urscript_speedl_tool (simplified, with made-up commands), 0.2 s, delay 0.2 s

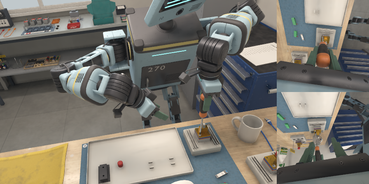R 40 514 543, 60 75 28, -42 0 91, 50. L 197 499 557, 1 100 0, -3 0 100, 29. Base. Camera 740, -4 61 79, 100 7 0

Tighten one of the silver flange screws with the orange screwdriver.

right: speedl(in_tool([0.000, 0.000, 0.000, 0.00, 0.00, 0.00]), a=5)
right: rq_move(140)
left: speedl(in_tool([0.000, 0.000, 0.000, 0.00, 0.00, 0.00]), a=5)
left: rq_move(253)
set_base([0.000, 0.000, 0.00])
